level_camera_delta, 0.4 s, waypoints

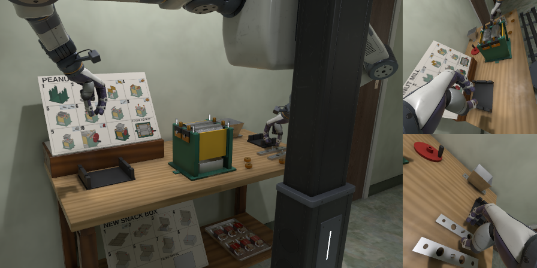R 326 432 1392, 0 100 0, -56 0 83, 39, tips 15 20 124, 23 74 125, 6 74 125, -10 41 66, -22 39 59. L -320 213 974, 0 100 0, -38 0 -92, 17, tips 15 -31 124, 24 -63 126, 7 -63 125, -10 -40 66, -21 -39 60. Base. Camera 1261, 0 28 96, 100 -1 0

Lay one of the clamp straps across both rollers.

R500536501500500500499t500500500m500500500r500500500l500500500 L500500500500500500499t500499500m500500500r500500500l500500500
